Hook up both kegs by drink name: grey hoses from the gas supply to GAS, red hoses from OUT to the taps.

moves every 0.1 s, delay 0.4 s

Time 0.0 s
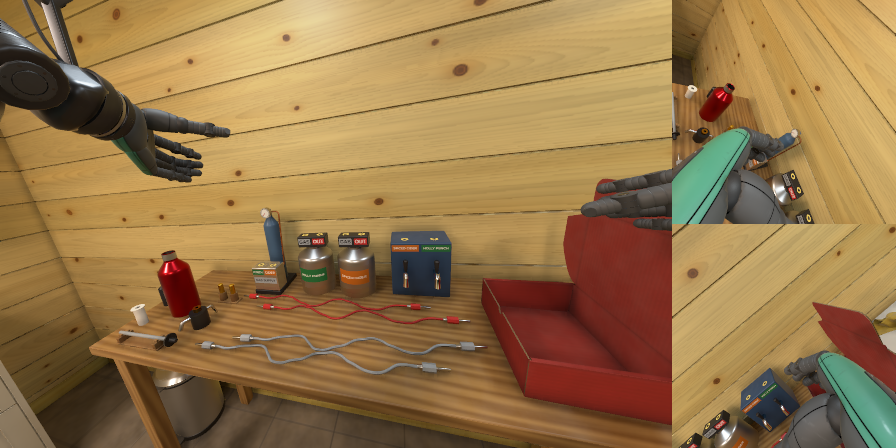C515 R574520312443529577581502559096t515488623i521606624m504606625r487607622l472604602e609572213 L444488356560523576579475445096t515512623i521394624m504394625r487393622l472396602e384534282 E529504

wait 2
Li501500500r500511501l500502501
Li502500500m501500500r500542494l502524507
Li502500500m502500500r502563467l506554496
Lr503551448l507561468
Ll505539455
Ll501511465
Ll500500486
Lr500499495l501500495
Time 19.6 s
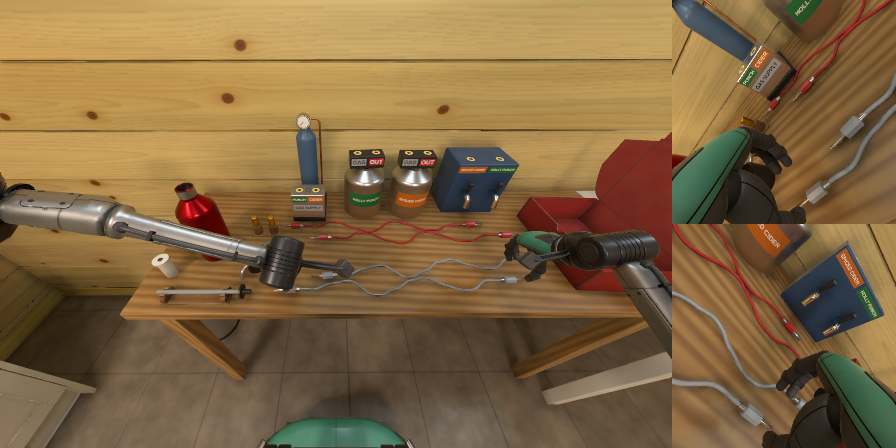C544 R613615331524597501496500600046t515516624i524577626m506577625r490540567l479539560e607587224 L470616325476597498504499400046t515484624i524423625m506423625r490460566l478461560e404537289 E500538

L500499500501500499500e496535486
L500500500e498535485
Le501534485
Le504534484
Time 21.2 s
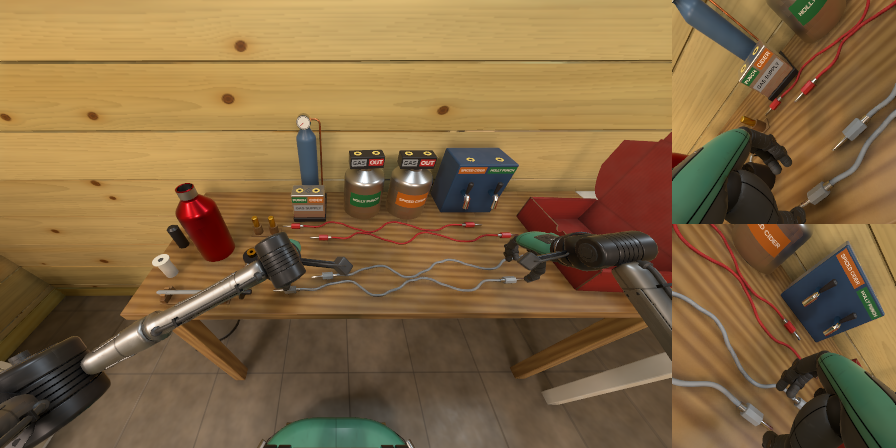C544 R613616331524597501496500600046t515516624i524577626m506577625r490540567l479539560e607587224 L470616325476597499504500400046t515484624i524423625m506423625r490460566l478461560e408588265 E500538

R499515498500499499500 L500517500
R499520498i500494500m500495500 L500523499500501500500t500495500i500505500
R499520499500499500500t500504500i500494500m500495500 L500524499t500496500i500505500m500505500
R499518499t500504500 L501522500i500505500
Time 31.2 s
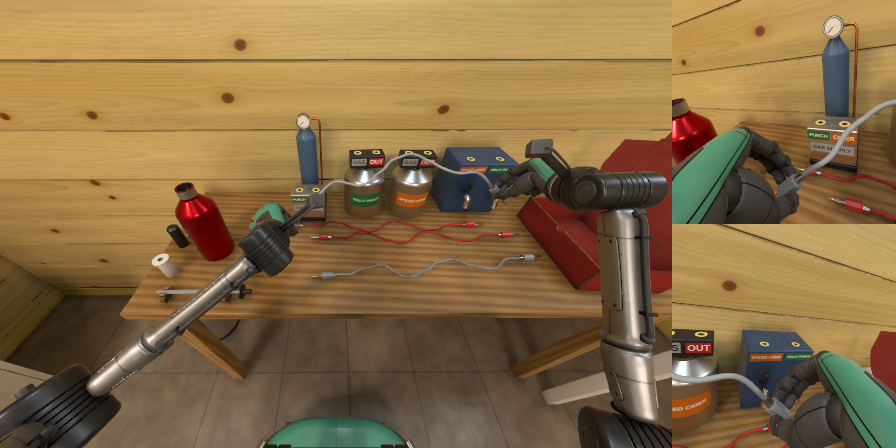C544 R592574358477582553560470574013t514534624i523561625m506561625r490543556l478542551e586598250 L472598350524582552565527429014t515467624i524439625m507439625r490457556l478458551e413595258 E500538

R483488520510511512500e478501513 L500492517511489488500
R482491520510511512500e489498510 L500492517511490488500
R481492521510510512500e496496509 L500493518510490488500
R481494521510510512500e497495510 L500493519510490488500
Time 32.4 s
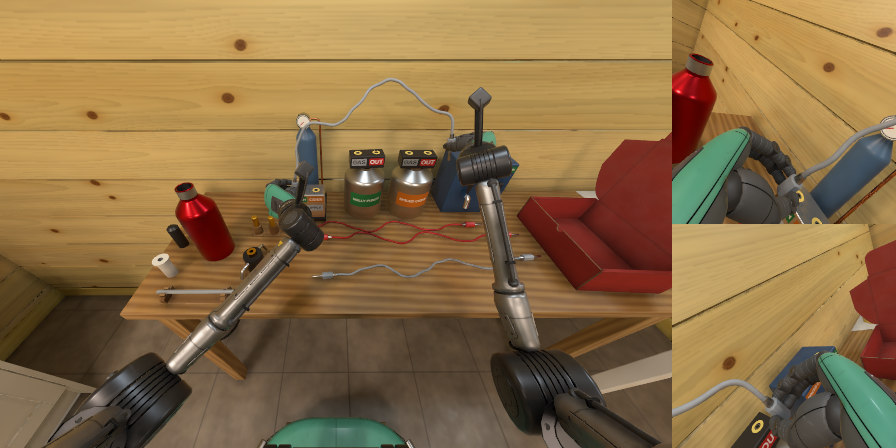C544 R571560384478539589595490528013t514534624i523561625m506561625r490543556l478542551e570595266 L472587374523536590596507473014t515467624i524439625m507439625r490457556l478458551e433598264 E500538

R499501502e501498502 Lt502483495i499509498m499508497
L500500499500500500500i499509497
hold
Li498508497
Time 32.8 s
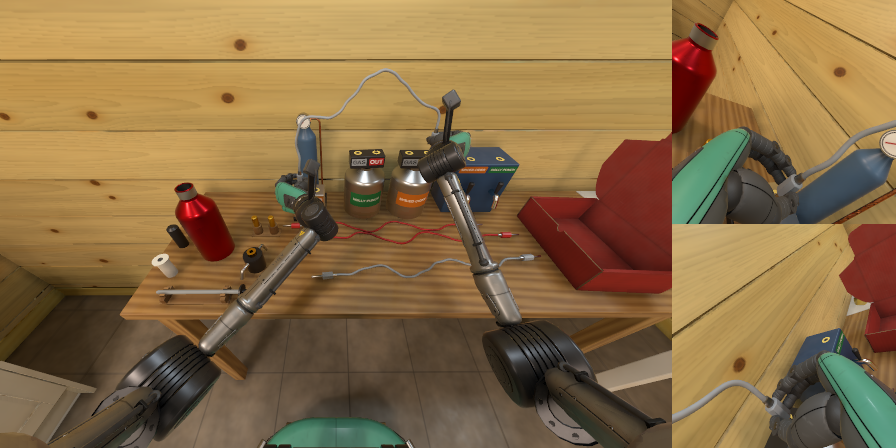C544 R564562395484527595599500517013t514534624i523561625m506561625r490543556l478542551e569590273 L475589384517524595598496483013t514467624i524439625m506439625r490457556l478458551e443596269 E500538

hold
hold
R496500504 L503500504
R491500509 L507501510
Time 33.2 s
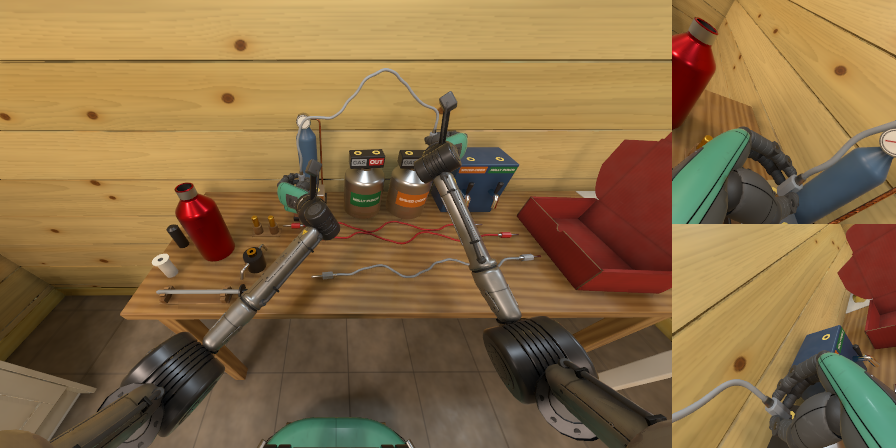C544 R564562395484527595599500517013t514534624i523561625m506561625r490543556l478542551e569590274 L475589384517524596598496483014t514467624i524440625m506439625r490457556l478458551e443596270 E500538

R485500515500500501500e497488513 L513502517499500499500
R482501519e497484517 L516503521
R484502519501501501500e497484516 L516505519499499500500t503482494i499509497
R485504516e497486514 L513506515499499500500t503479492i499510496m500510496e512486515
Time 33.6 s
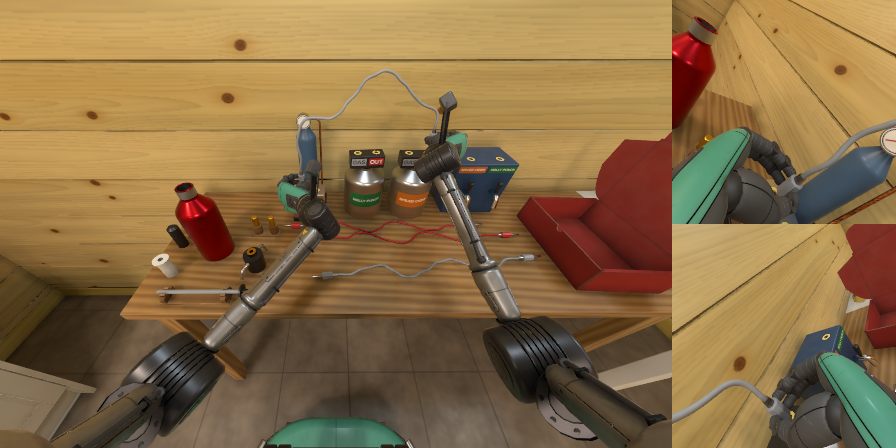C544 R563562396484527595599500517013t514534624i523561625m506561625r490543556l478542551e569589274 L476589385517524596598497483014t514467624i524439625m506439625r490457556l478458551e443595270 E500538

R491505509e499492508 L508506509t503477491i498512496e504490511
R496506503e500498502 L504506504t503479492i498510496e499494506
R499504500 L501505500t502483494i498508497m499508497
Li499509497
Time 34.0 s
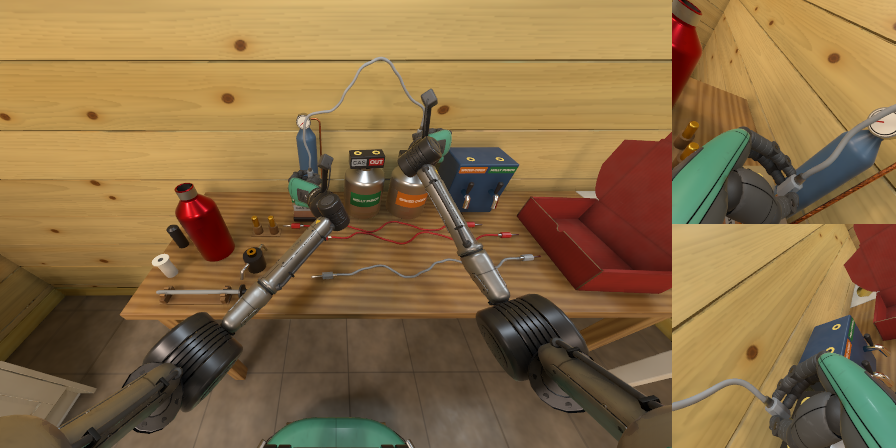C544 R556563404484526595599502516013t514534624i523561625m506561625r490543556l478542551e567582281 L482592393517525595599496484014t514467624i524439625m506439625r490457556l478458551e452589277 E500538

hold
hold
hold
R500502499499500501500 L500501500499501502500
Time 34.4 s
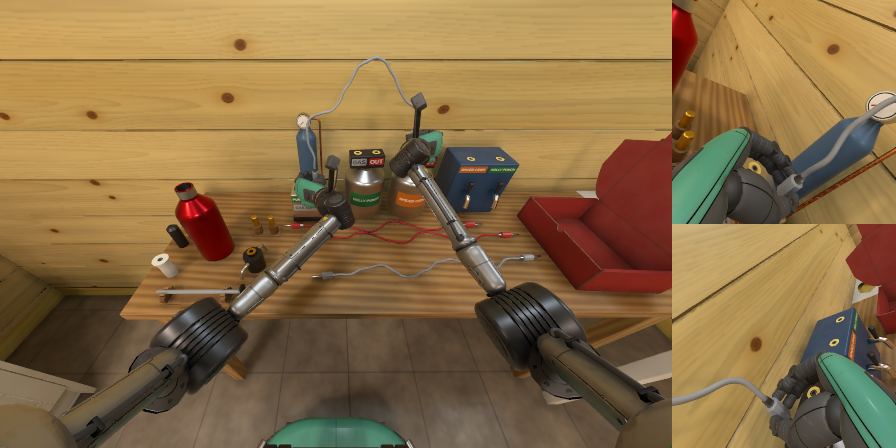C544 R554565406484526595599502516013t514534624i523561625m506561625r490543556l478542551e567582282 L484594395516525595599495484013t514467624i524439625m506438625r490457556l478458551e452587279 E500538

R499504499 L501502500499502504500
R499505500 L501503500
R500505500 L500505500
R500505500 L500506500
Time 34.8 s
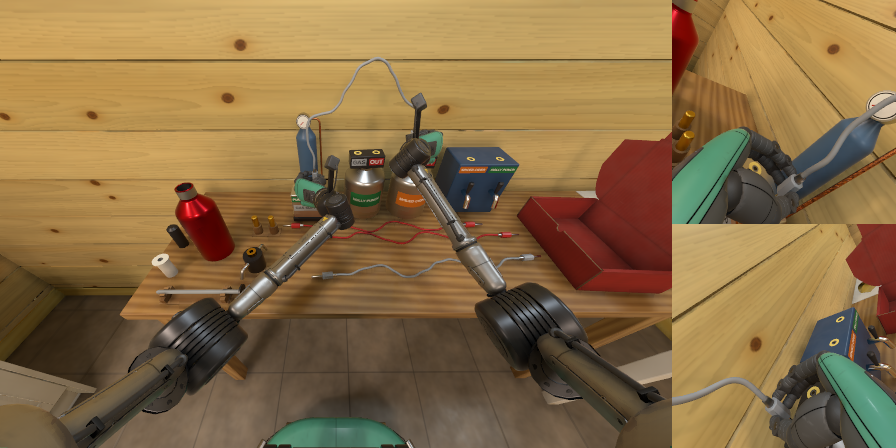C544 R554565406484526595599502516013t514534624i523561625m506561625r490543556l478542551e567582282 L484594395516525595599495484014t514467624i524439625m506438625r490457556l478458551e452587279 E500538

R500505499 L500505500
L500503499
R500501500
hold
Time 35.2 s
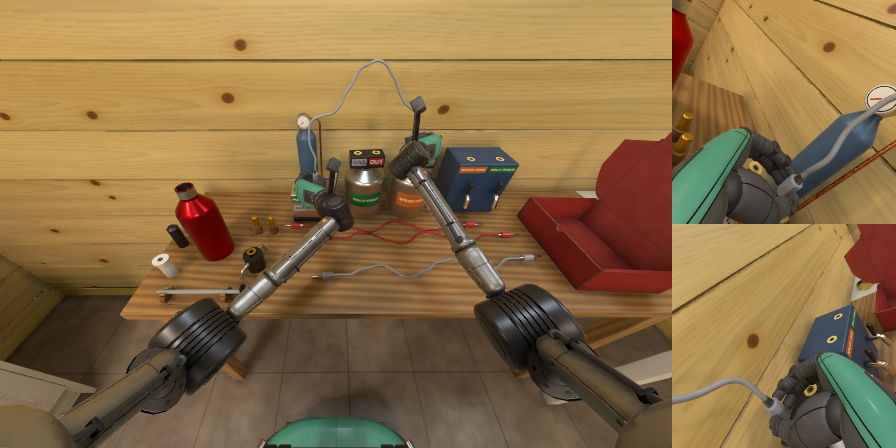C544 R554567406484526595599503516013t514534624i523561625m506561625r490543556l478542551e566582281 L484595395517527595598499483014t514467624i524439625m506438625r490457556l478458551e451587279 E500538

hold
hold
hold
R500503500t505530487i498483494m499484493 L499500500t503479492i497511496m500511495
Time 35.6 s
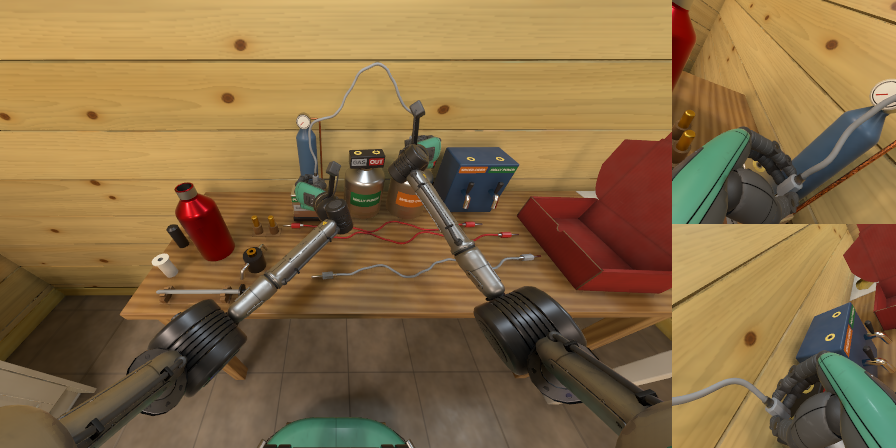C544 R554568406484526595599503516013t514534624i523561625m506562625r490543556l478542551e566583281 L484597395517527595598499483013t514467624i524439625m506438625r490457556l478458551e451588278 E500538

R500507500t505531486i497482493m499483492 L499502500t504478492i497512496
R499510499 L499506500
R499513499t504532485 L500509501
L500510501
L500512501499500500500t503476491i498513495m499512495
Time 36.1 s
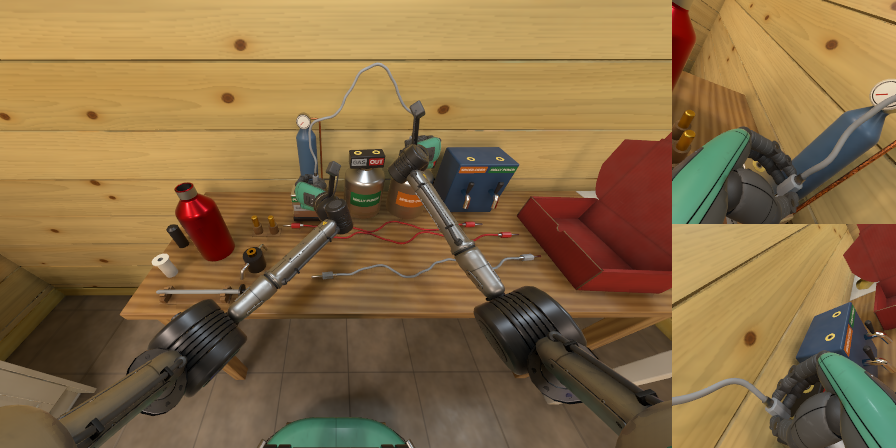C544 R554569406484526595599503516013t514534624i524561625m506561625r490543556l478542551e566583281 L483597395517527595598499483013t514467624i524439625m506438625r490457556l478458551e451588278 E500538

L500511501t502473489i498515494m499513494
Lt500470487i498516494m499514494
Rt503530486 Lt501469486i497517493m499515493
R496508500 Lt501469486i497517493
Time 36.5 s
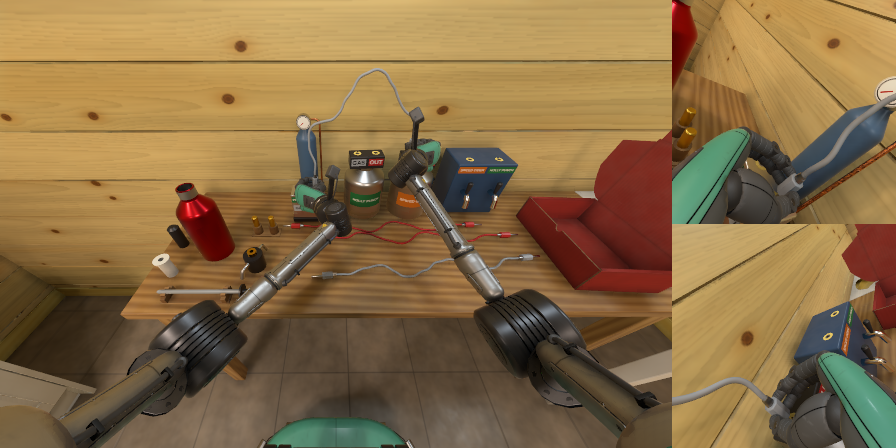C544 R555570406484525596599502516012t515535624i523562625m506562625r490543556l478542551e566584281 L483599395517526595598499482013t516467624i523439625m507439625r490457556l478458551e451588279 E500538

Lt500469486
hold
R496508501
hold
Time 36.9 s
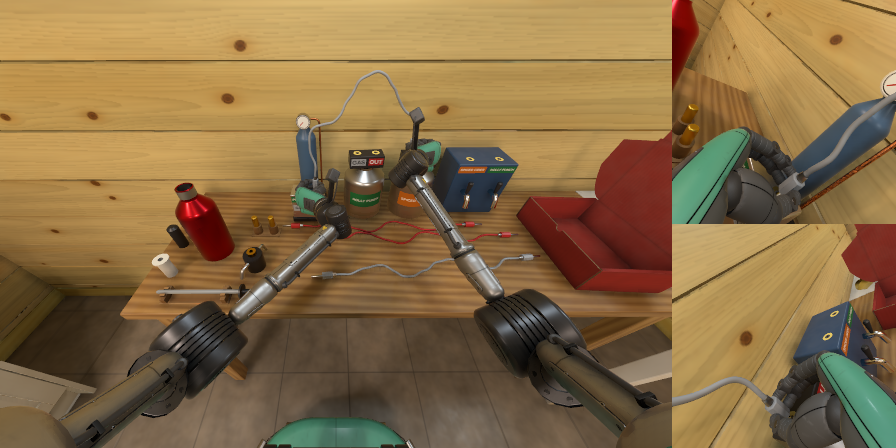C544 R555571406484525596599502516012t515535624i523562626m506562625r490543556l478542551e566584281 L483601395517527595598499482013t517466624i524439625m506439625r490457556l478458551e451588278 E500538

R496509502
R495510501
hold
R494510500
Lt499470486
hold
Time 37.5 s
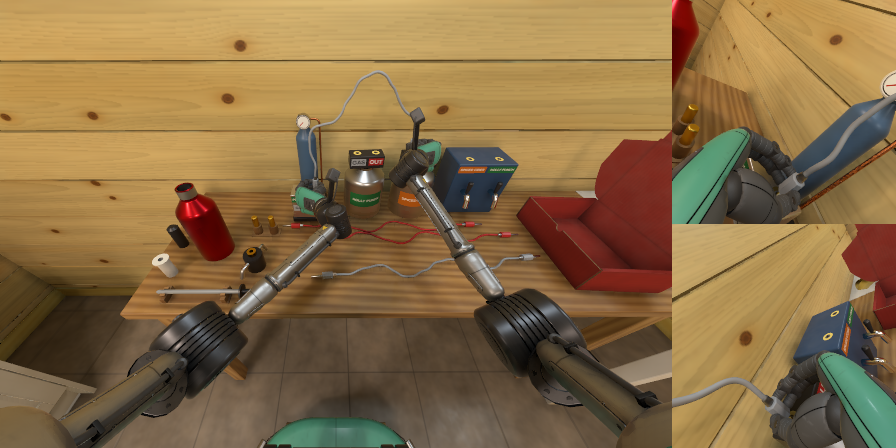C544 R556571406485525596599502516012t515535624i523562626m506563626r490543556l478542551e566584281 L483601395517527595598499482013t517466624i524439625m506439625r490457556l478458551e451588279 E500538

R495510501
Rt503529487i498480492m499481491
R496508500t502517494i499489496m500489495 Lt499483494i499509497m500509497
R498503500t500502500i499499500m500499500 L500501500t500498500i500501500m500501500
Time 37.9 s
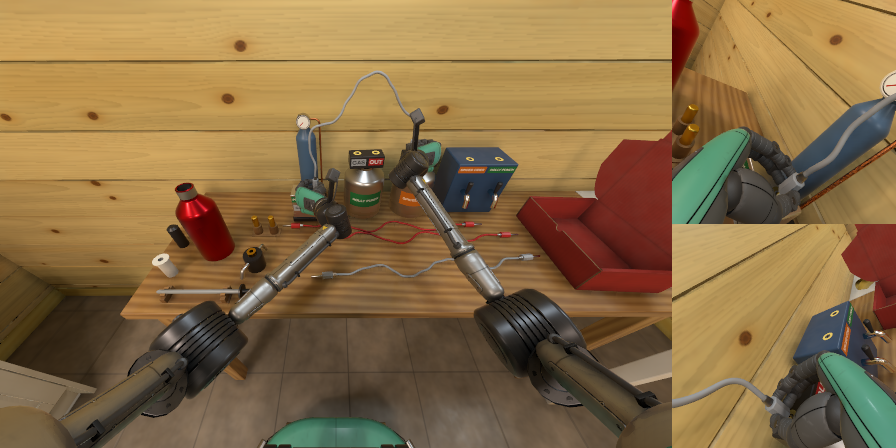C544 R556571406484525596599502516012t515535624i523562626m506563626r490543556l478542551e566584281 L483601395517527595598499482013t516466624i524439625m506439625r490457556l478458551e451588279 E500538

R499499500t500499500i499501500m500501500 L500500500t500501500i500499500m500499500
R498498500t499498500i499500500m499500500 L500499500t500501500i500499500m500499500
R497495500498500500500t500496500i499499499m500499499 L500495501498500500500t500502499i500498499m500498499
R496490501495500499500t500496500i498498499m500498499 L500489502494500501500t500502500i500498500m500498500e499494506
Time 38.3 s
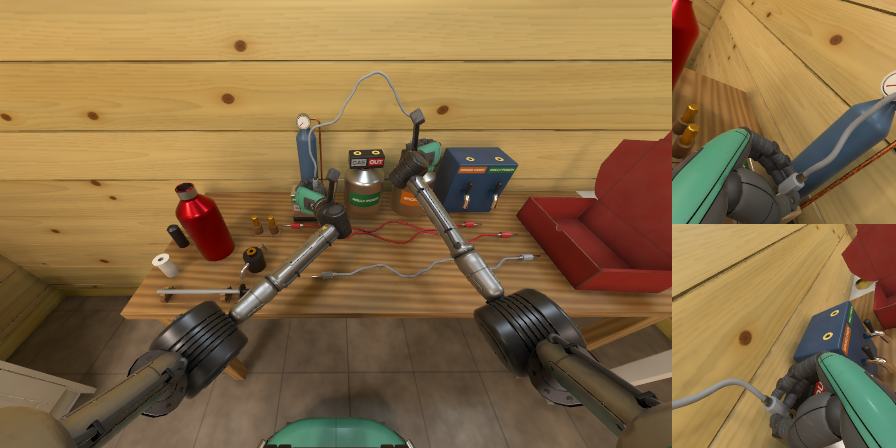C544 R556571406484525595599502516013t515535624i525563626m506564626r490543556l478542551e566584281 L483601395517527595598499482013t516467624i524439625m506438625r490457556l478458551e451588278 E500538

R495487502493499499500t500496500i498498498m500498498e500488510 L500486502491501501500t500503500i499497500m500497500e497489511
R495486502492499499500e502485511 L500488502489501502500e497488511
R496489501493499499500i499495498m500496498e502487509 L499491501491500502500i500499500e500490509
Ri500496499m500493498 L499496501495500501500t500501500r500501502l500501501
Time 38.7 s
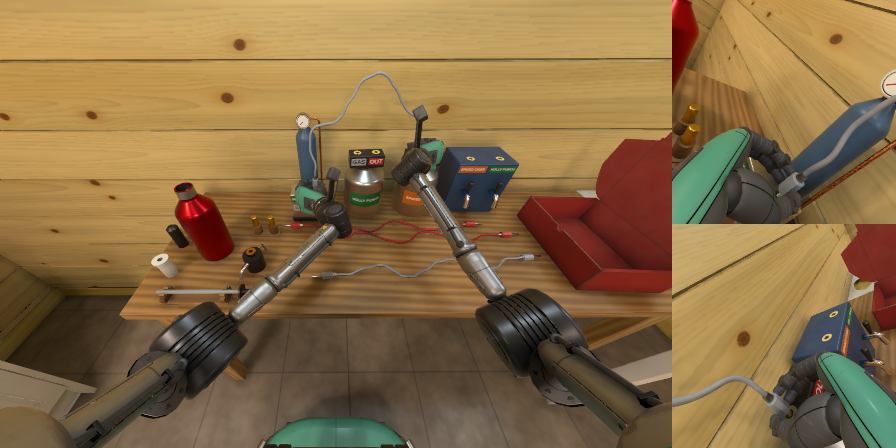C544 R557570406485529595599502515022t514533624i524570627m506570627r490543556l478542551e566583281 L483600395517529594598498483018t516469624i524436625m506435625r490457556l478458551e451587279 E500538

Ri500495499m500491497 L499499500t499501500m500501500r500500503
R494498500500499500500m500490497 Lr500501503l501502505
Ri500495499m500489497 Lr501503504
Ri500495499m500489497 Lr500503504
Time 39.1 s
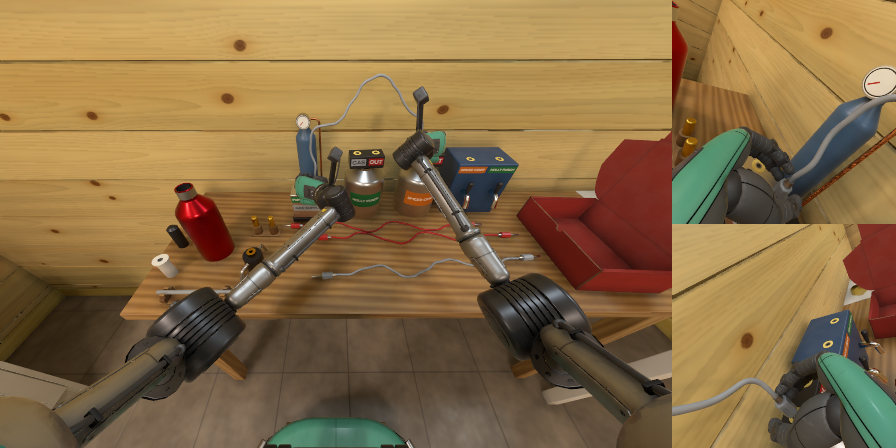C544 R557567407486538591599502515027t514530624i522570625m506574627r490543556l478542551e567578285 L484596396516542589599499483023t516471624i523434625m506433625r490457556l478458551e450584282 E500538

Rm500488497 Lr500501503l500500502
Ri500496500m500488497 L497500500l500500502
R495499500 Lr500499501
Rm500489497 Lr500499501
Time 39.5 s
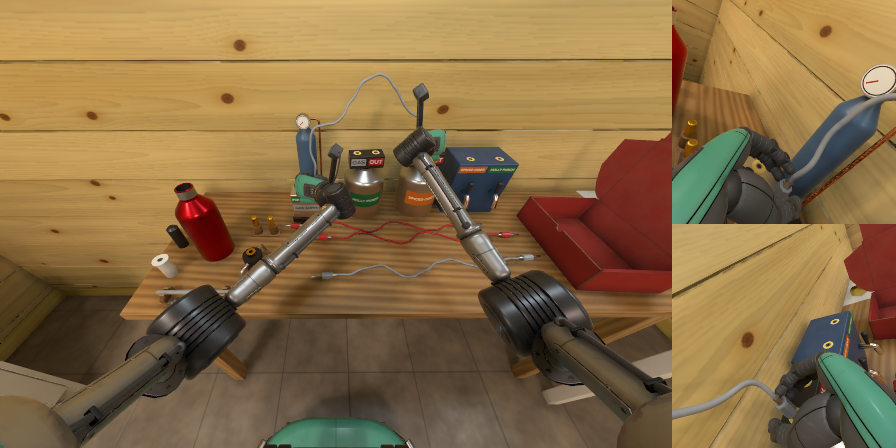C544 R557567407485539591599502515026t514530624i523568625m506573626r490543556l478542551e567578285 L484596396516542589598499483024t515472624i524434625m506434626r490460561l479461556e450584282 E500538

Lr500500502l501500501
Ri500499500m500489496 Lr500500502
Rt501499501i501499500m500492497r500498507l501498506 Lt500499500i500502500m500502500r500500502l500500502
Rt501502501i501500500m500497499r500497510l501497509 Lt500496500i500505500m500505500
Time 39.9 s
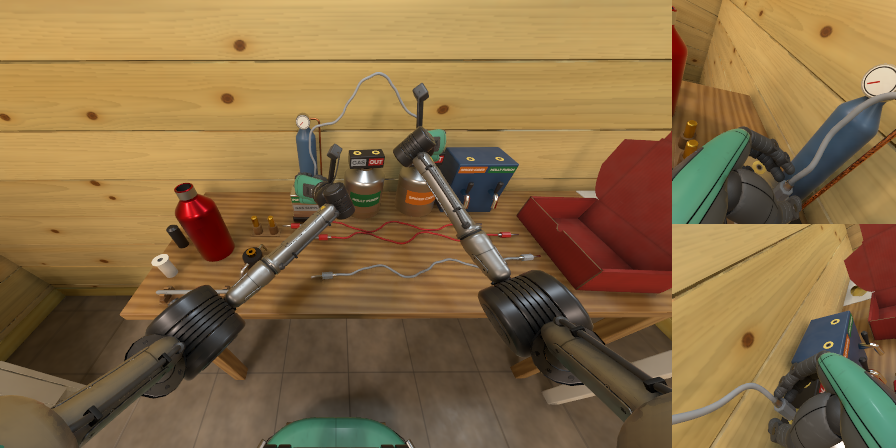C544 R557567407485539591599502515023t514530624i523566625m506570626r490543556l478542551e567578285 L483596396516542589598499483024t515472624i524434625m506434626r490460563l478461558e450584282 E500538

Rm500498500r500498509 Li500505500m500505500r500500501
Rt500505500m500498499 Lt499496500i500505500m500506500
Rt500505500m500497499 Lt499496500i500505500m500500499
Rt500505500 Lt500496500i500505500
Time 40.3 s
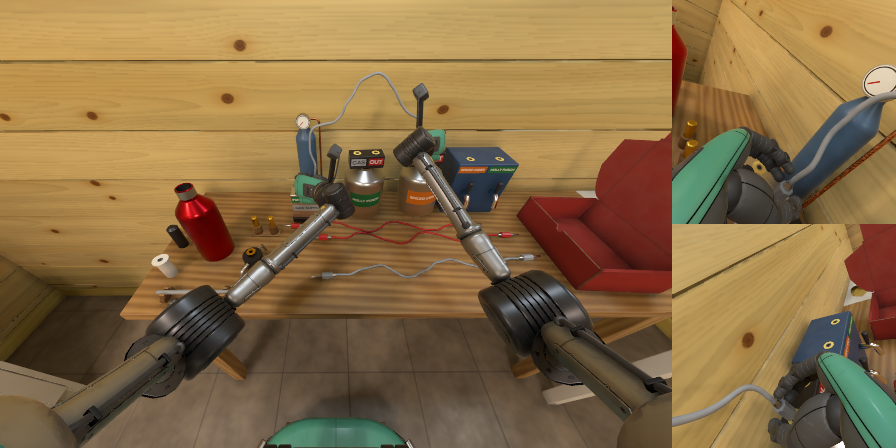C544 R557567407485539591599502515023t514530624i523565625m507569626r490542557l479541552e567578285 L483596396516542589598499483023t515472624i524434625m506434625r490460565l479461559e450584282 E500538

Rt500505500m499497499 Lt500501500i500506500
Rt500505500i500497500 Li500506500
Rt500504500 Lt500498499i500502499
Rt500504500i499496499m500496499 Lt500492498i499503498m500503499r500500499l501500499
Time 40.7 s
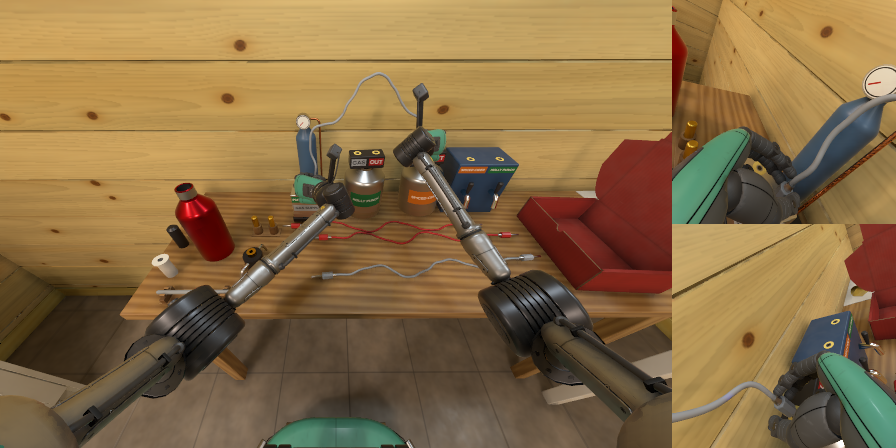C544 R557567407485539591599502515022t515535625i524569626m507574627r490540566l479539559e567578285 L483596396516542589598499483014t515468624i524441626m506437626r490460566l478461560e450584282 E500538

Rt500506500m500496499 Lt501490498m500504499r500500497l501500497
Rt500506500 Li499504499
Rm500496499 Lt500491497i499504498m500504498r500500497l501500497
Rt500501499m500496498 Lt500490497i499505498m500506498r500500497l501500498
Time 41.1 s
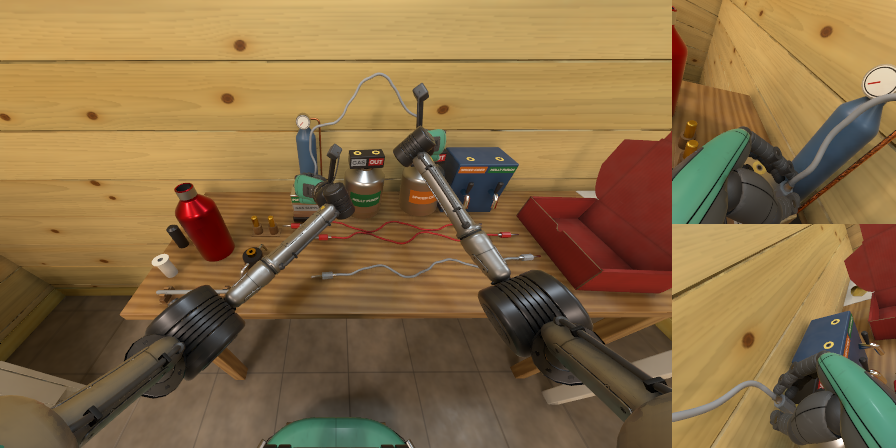C544 R557567407485539591599502515019t515540625i525570627m506576627r490540566l479539559e567578285 L483596396516542589598499483013t515468624i524445626m506436625r490460566l478461560e450584282 E500538

Rt500506497i499490498m500491497r500500499l500500499 Lt500489497i499505498l501500498
Rt501512495i499488497m499488497r500500497l500500498 Lr500500497l500500498
Rt501515494i499486497m499486497l501500497 Ll500500498
Rt501510496i499489497m499490497r500500497 Li498506498r500499497l500500498
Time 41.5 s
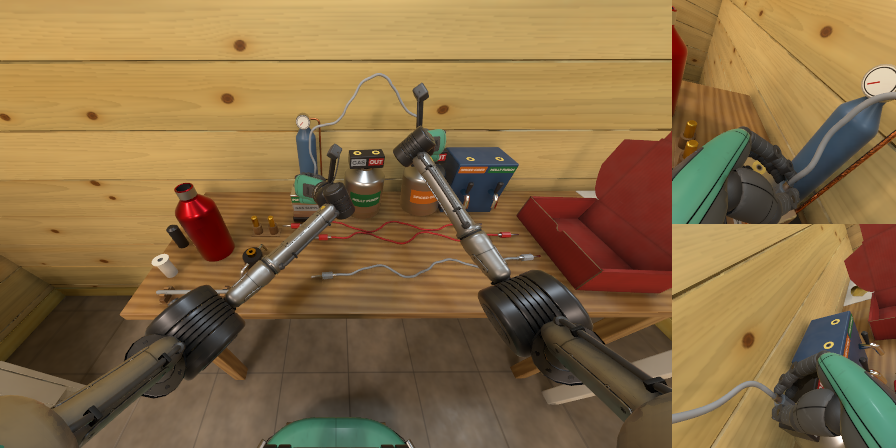C544 R557567407485539591599502515013t515546625i524571626m507576627r490540566l479539559e567578285 L483596396516542589598499483008t516464624i524446625m506437625r490460563l479461557e450584282 E500538

Rt500503499i499493498m500493498r500500497l501500497
Rt499498501i499496499m500496499 Lr500499498l500499498
Rr500501498l500501499
R496501501
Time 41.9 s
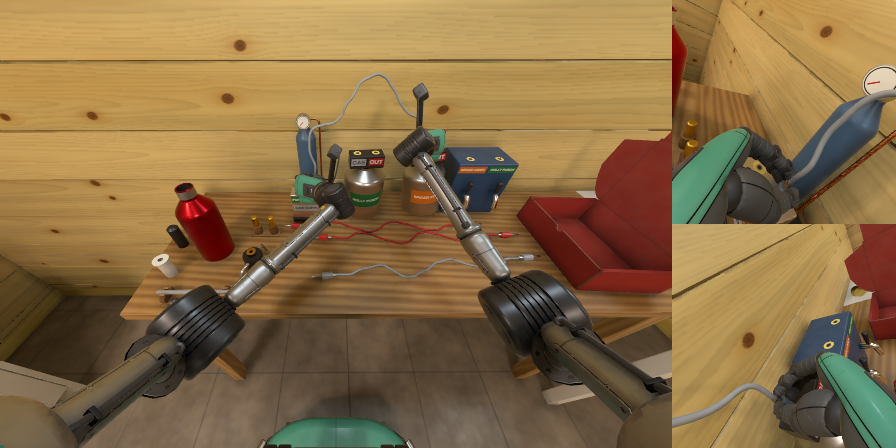C544 R557566407485539591599502515004t516552622i524567626m506573626r490540563l479539557e567578285 L483596396516542589598499483007t517463624i524445625m506437625r490460559l479460554e450584282 E500538

R496502501r500501500 L499501500r499499499l500499499
R496505501 L499504500
R496510501 L499509500
R496514501 L499514500t500488496i499507498m499507498r500498499
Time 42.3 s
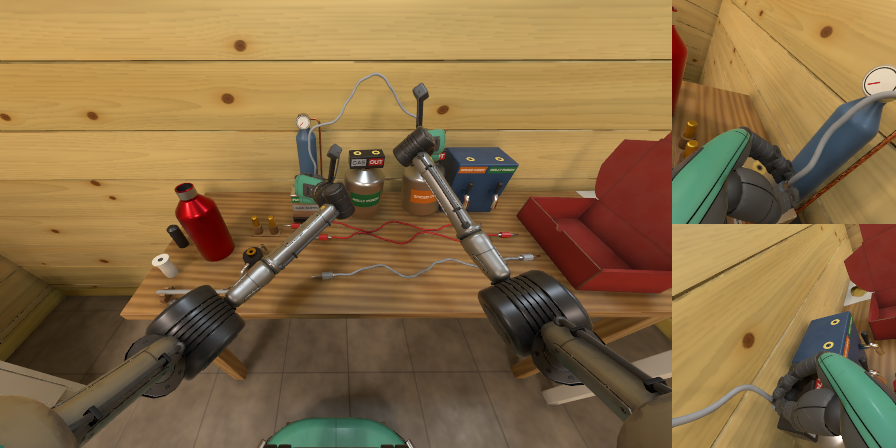C544 R557566407485539591599502515000t516553622i524564625m506571625r490540561l479539555e567578285 L483596396516542589598499483007t517463624i523446625m506437625r490459557l479460552e450584282 E500538

R496519502 L499519501t499486495i499508497m499508497
R497523503 L500522502t498485494i498509497m499509497
R497527504 L500525502
R497530506 L500527503i497510496
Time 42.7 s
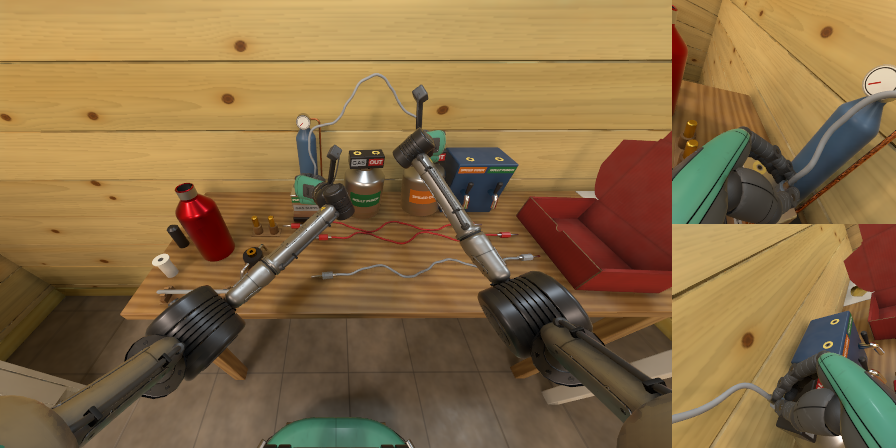C544 R557567407485538592599502515000t516552622i524564625m506571625r490541561l479540555e567579285 L483597396517541590598499482007t518463624i524445625m507437625r490458556l478459551e450584283 E500538

R497531507 L500529503
R497529508
R497526509
R497524508494499502500 L500518502
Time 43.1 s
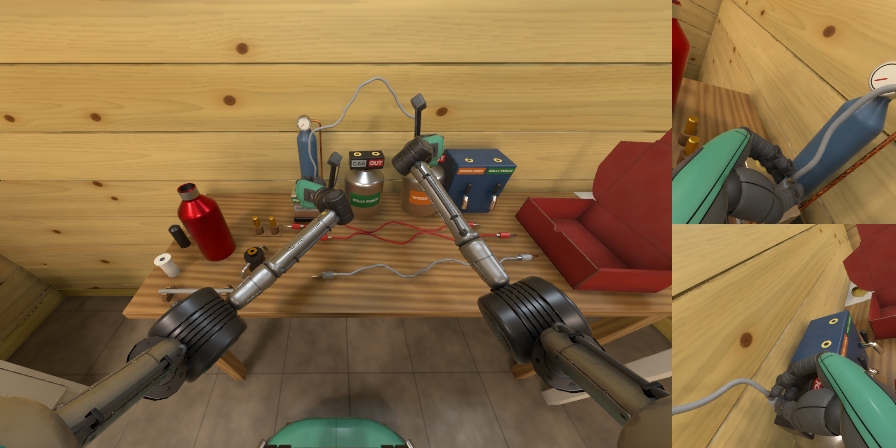C543 R557569407486535593599501515004t516552622i529570626m506571625r490541561l479540555e568581285 L483599397517539591598499482007t525462623i525443626m506437625r490457556l478459551e452585284 E500538

hold
hold
hold
hold
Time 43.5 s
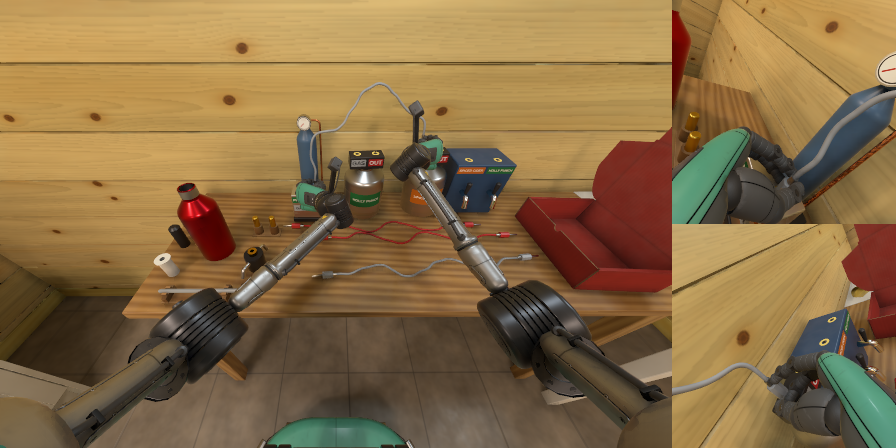C544 R557571407487534593599499515007t516552622i535581627m506567624r490541561l479540555e568581284 L483601397516540590598500482007t525461623i526443626m506437625r490457556l478459551e452585284 E500538

R496510508t500497501i489481498m500501500r500500501l500500501 L500508502t496493498i498506498m500505498
R496498508t500484503i490486499m500504501r500500502l500500502 L499498502t500499500i500501500m500501500
R496497508t500470503i492493499m500508501r499501503 L499497501t500501500i500499500m500499500
R497501504t500469501i495498499m500509501r499500503l500500502 L499497499t501501500i500498500m500498500
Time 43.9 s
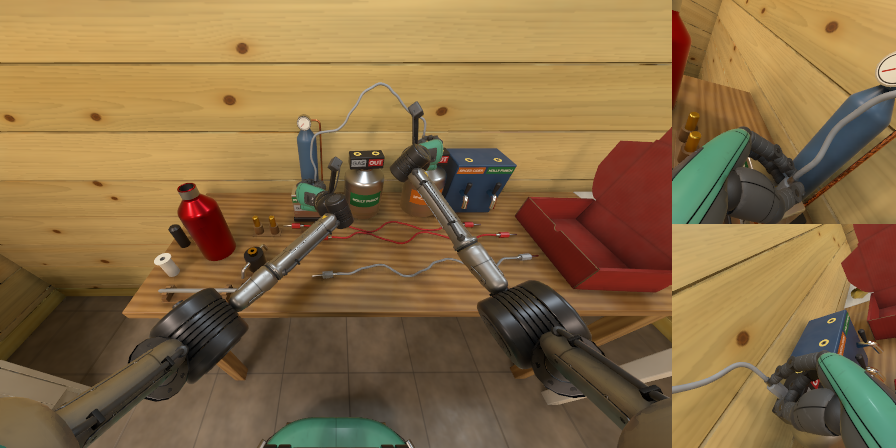C543 R557571407487534593599499514007t515552622i535581627m506567624r490541561l479540555e568581285 L483601397517540590598500482007t525461623i526443626m506437625r490457556l478459551e452585284 E500538

R498501494i496499498l500500502e506500498 L498496494t500502500i500497500m500498500
R500498486i495495498r500500502 L497494487t500502500i500496500m500497500
R506494475497496499500i495491498r500500501l500500501 L496491476498501501500t496510500i499489499m500492500r500502504l500500502e483512489
R510492468496493497500i496484499r500499501 L496489468496503504500t493515500i499485499m500488499l500501503e478514486
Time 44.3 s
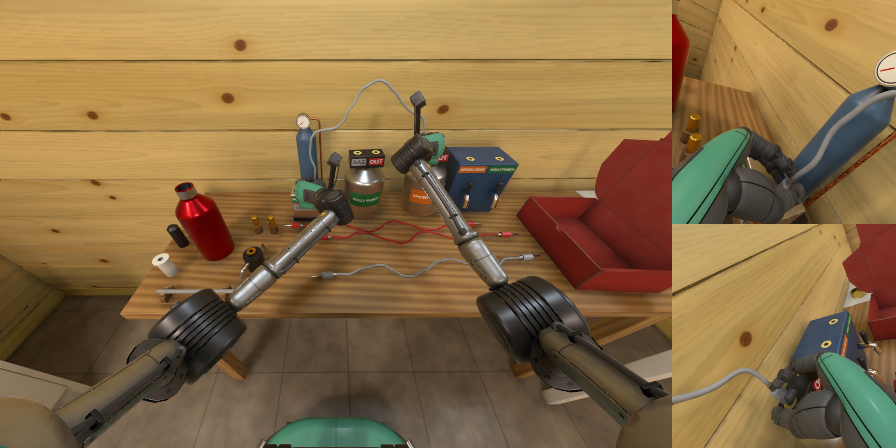C544 R557568406486537592599501514029t516532626i529579627m506573625r490541563l479540557e567580284 L483600395516542589598499482009t525463624i526443626m506436626r490457556l478459551e451585281 E500538

R522498467494492493500i499497501l500499501 L496491466494507507500t493516500i499485499m500487499r500502507l501502506e477513485
R528505472492490490500i501501501 L501495469492509509500t494511500i499491500m500493500r500500504e480509487
R531509478491488489500 L504499475491510510500m500499500r500500504l500500503
R530511482491488489500 L505502480491510510500l500500502
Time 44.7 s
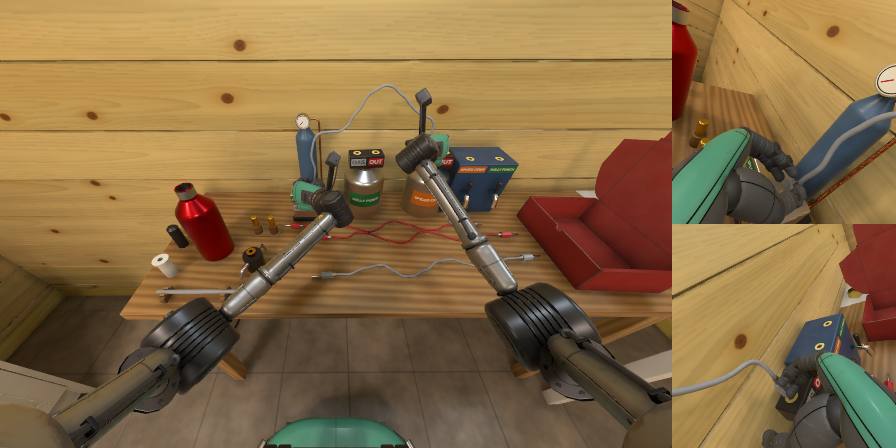C544 R558567400485539591599501516046t515517625i523579625m506577626r490541565l479540559e571582280 L482597390517543589598499482017t524467624i526437626m506432626r490457556l478459551e447588278 E500538

R529512484491488488500 L504503483491511510500m500502500r500500502l500500502
R528512485492488488500 L504503483490511511500r500500502
R528511484492488489500e535486477 L504502483491510511500t499500500
R529511484491488489500e534482477 L504502483491510510500r500501501
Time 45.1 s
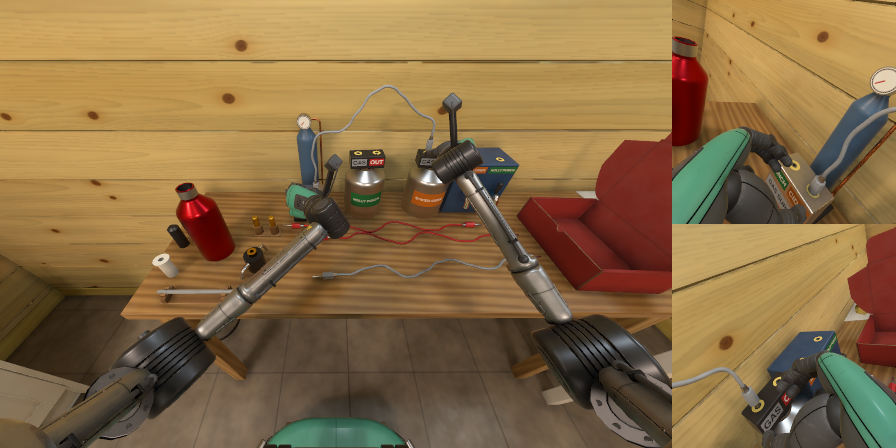C544 R568569388479551583595491530045t515517625i523576625m506577626r490540566l478539560e586585270 L483595377521554581595508470046t516483624i524423625m506421625r490459563l479460557e439593274 E500538

R529512484491488489500e531480477 L505503483491511510500
R528512484491488489500e529479477 L505502483490511510500
R527512484491489488500 L505503483490510510500
R527511484492489488500 L504502483491510510500
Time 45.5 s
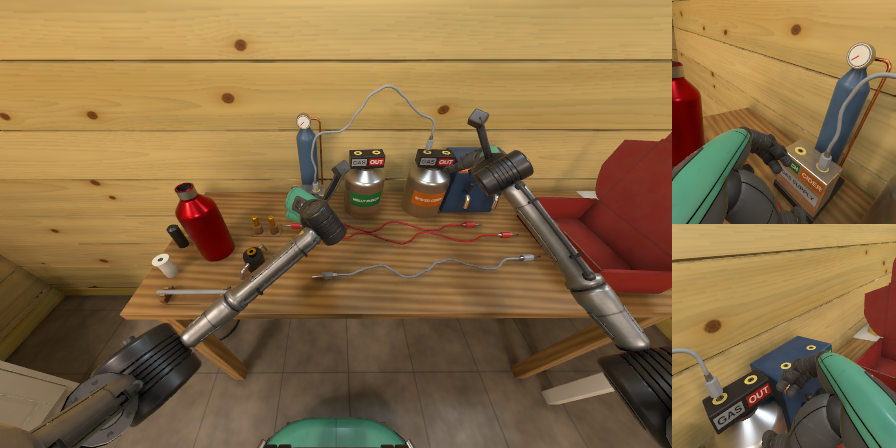C544 R580574381475564572586480547045t515517625i523577625m506577626r490540566l478539560e601581260 L484597369523568570587517455046t516483624i524423625m506423625r490459565l478460559e434593272 E500538

R528511484492488489500 L504502483491510510500
R528512484491488489500 L505503483491510510500e494495504
R527512484491489489500 L506503483491510510500
R527512485491489488500 L505503484491510511500
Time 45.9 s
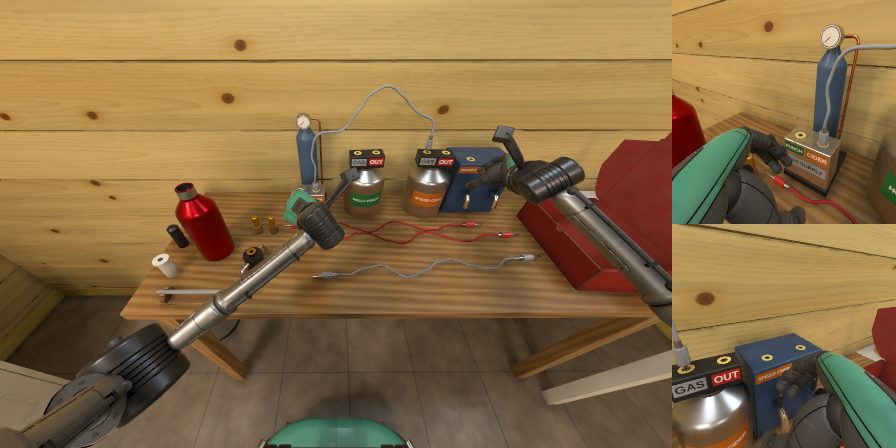C544 R593581372476579557571474566045t515517625i523577625m506577626r490540566l478539560e615570248 L487598360521581554575522438046t515483624i524423625m506423625r490460566l478460559e429592272 E500538

R527512485491488488500 L505503484490511511500
R527512484491488489500 L505503483490511510500
R527513484491488489500 L505502483491510510500
R527512484492488489500 L506502483491510510500
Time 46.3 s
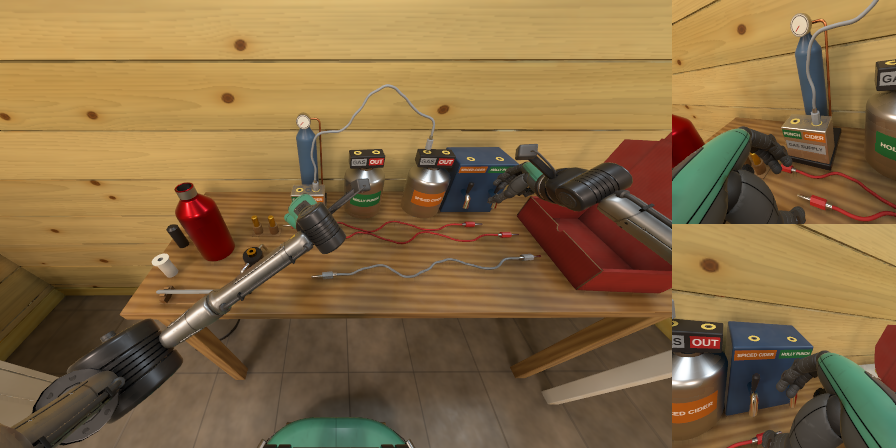C544 R605586365482588543554473580045t515517625i523577625m506577626r490540566l478539560e622559241 L488600352515590541561524425046t515483624i524423625m506423625r490460566l478460559e427590273 E500538

R526513484491489489500 L506504484490510510500
R526513484491489488500 L506505484490510510500
R525514485491488488500 L505507485491510510500
R524515486491488488500 L505509487491510510500
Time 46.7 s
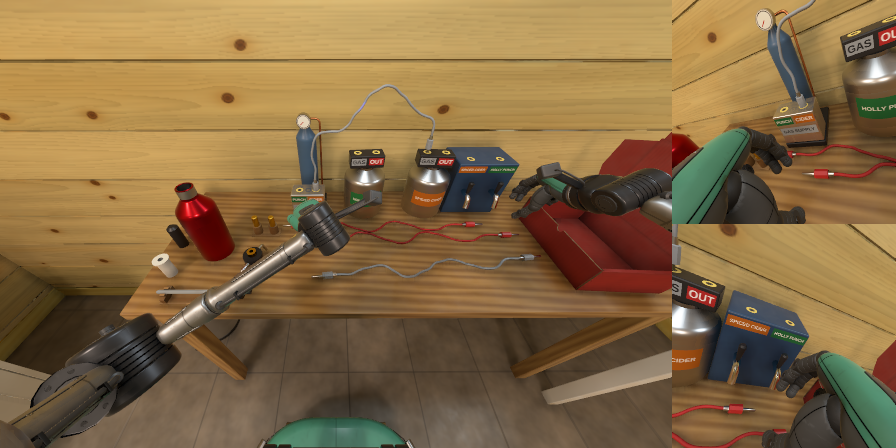C544 R616591359490595530537476590045t515517625i523577625m506577626r490540566l478539560e625551238 L490601346507596528548521415046t515483624i524423625m506423625r490460566l478460559e427589274 E500538

R521520488491488489500 L505513489491510510500
R517523492491489489500 L505517492491510510500
R511528497492489489500 L504521496491510510500e502496504
R506530501493490490500 L503524500492509509500e502496504
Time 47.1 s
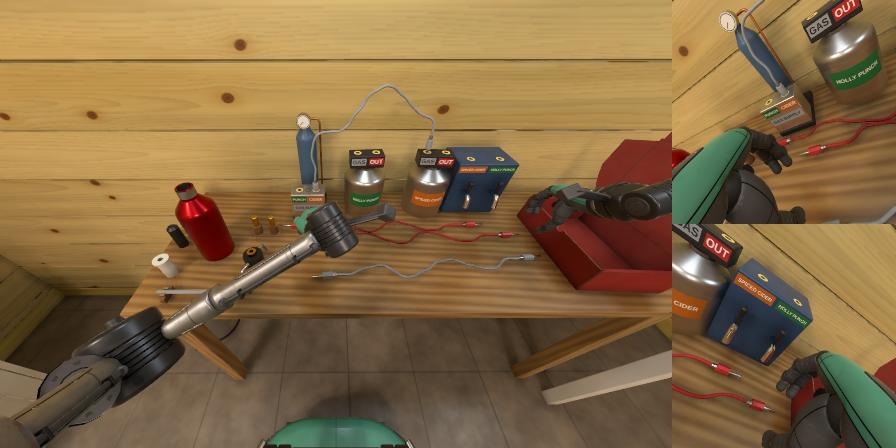C544 R627597351502598517518483597045t515517625i523577625m506577626r490540566l478539560e627544235 L492603338496599514532515406046t515483624i524423625m506423625r490460566l478460559e429588276 E500538

R502526503494492492500 L501521503494506506500
R500518503496495494500 L501516503496504503500
R499508502 L500508502
L500503500
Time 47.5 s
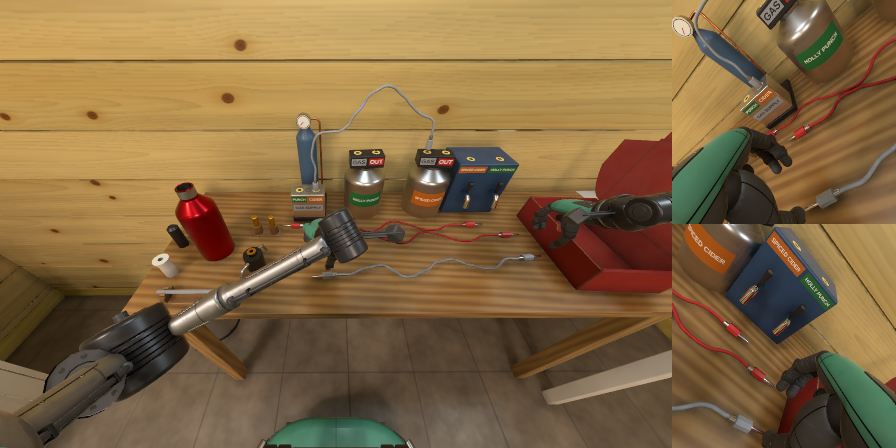C544 R635607348516599506499494600045t515517625i523577625m506577626r490540566l478539560e626549237 L493610334482598503516506401046t515483624i524423625m506423625r490460566l478460559e430587278 E500538

L500500499500500500500
hold
R500500500
hold
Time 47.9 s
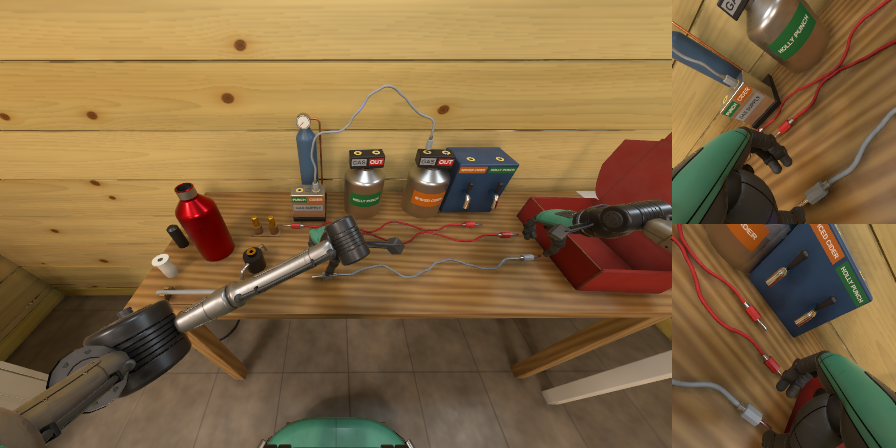C544 R636615348524597502491500600045t515517625i523577625m506577626r490540566l478539560e623556240 L493617335476597498509500400046t515483624i524423625m506423625r490460566l478460559e431587278 E500538

L500499500
L501499500
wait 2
L500500500
hold
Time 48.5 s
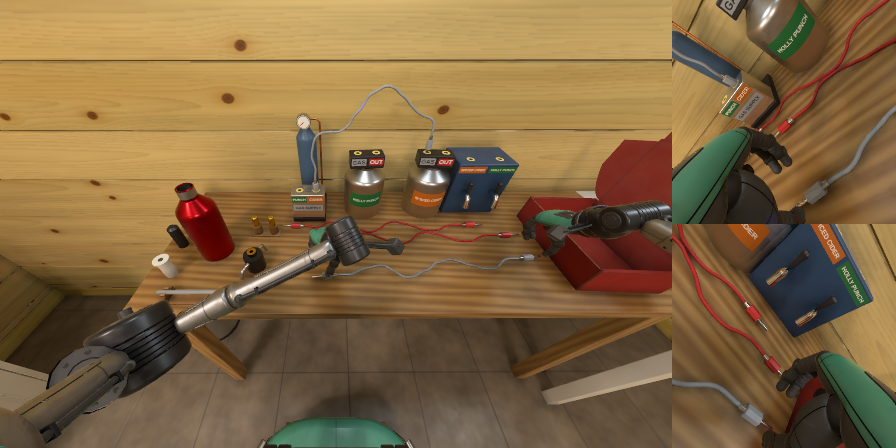C544 R636615349524597502491500600045t515517625i523577625m506577626r490540566l478539560e624556240 L493617335476597498509500400046t515483624i524423625m506423625r490460566l478460559e431587278 E500538

R499497501501501501500
R497493502502503503500
R493486505504505505500
R489480508506508507500
R486475510508510509500
R484473511509512511500
